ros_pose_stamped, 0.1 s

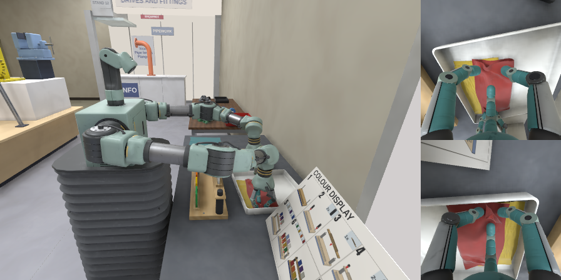R 620 -117 27, 0 0 -100, -85 53 0, 30, tips 0 -23 147, 20 11 147, -20 11 146. L 646 88 84, 11 0 -99, 92 38 10, 42, tips 0 29 147, 26 -15 147, -25 -14 147. Base. Camera 332 -832 617, 8 93 -37, 100 -8 1
right_pose: {position: {x: 0.6202, y: -0.1165, z: 0.0270}, orientation: {x: -0.483, y: 0.876, z: 0.000, w: 0.001}}
right_gripper: {position: 0.0296}
right_thumb: {thumb_x: 0.0000, thumb_y: -0.0233, thumb_z: 0.1468}
right_index: {index_x: 0.0195, index_y: 0.0115, index_z: 0.1466}
right_middle: {middle_x: -0.0196, middle_y: 0.0110, middle_z: 0.1463}
left_pose: {position: {x: 0.6465, y: 0.0881, z: 0.0837}, orientation: {x: 0.558, y: 0.828, z: 0.029, w: 0.044}}
left_gripper: {position: 0.0424}
left_thumb: {thumb_x: 0.0000, thumb_y: 0.0294, thumb_z: 0.1465}
left_index: {index_x: 0.0255, index_y: -0.0146, index_z: 0.1466}
left_middle: {middle_x: -0.0251, middle_y: -0.0141, middle_z: 0.1467}
base: {forward: 0.0000, left: 0.0000, turn_left: 0.000}

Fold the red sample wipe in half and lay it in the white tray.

right_gripper: {position: 0.0195}
right_thumb: {thumb_x: 0.0000, thumb_y: -0.0172, thumb_z: 0.1468}
right_index: {index_x: 0.0155, index_y: 0.0085, index_z: 0.1466}
right_middle: {middle_x: -0.0156, middle_y: 0.0090, middle_z: 0.1463}
left_gripper: {position: 0.0426}
left_thumb: {thumb_x: 0.0000, thumb_y: 0.0292, thumb_z: 0.1465}
left_index: {index_x: 0.0261, index_y: -0.0148, index_z: 0.1471}
left_middle: {middle_x: -0.0251, middle_y: -0.0143, middle_z: 0.1467}
base: {forward: 0.0000, left: 0.0002, turn_left: 0.000}
